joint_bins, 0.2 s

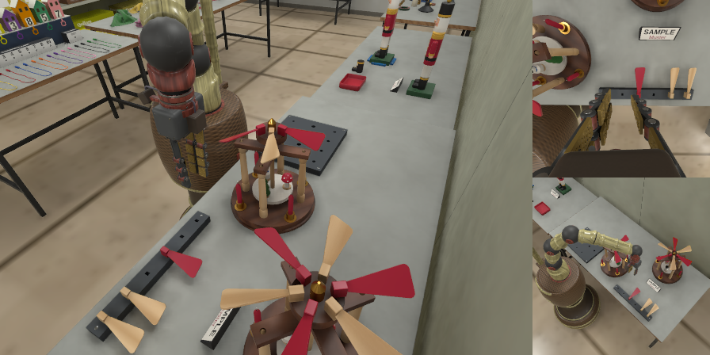R joints 51 14 21 79 -3 68 -52, 406 -476 283, -6 0 -100, 5 -100 -1, 34. Torso joints 194. Base. Camera 814 -846 726, -38 65 -66, 87 48 -3

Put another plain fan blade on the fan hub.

140 141 127 118 128 126 116 66 128 128 128 128
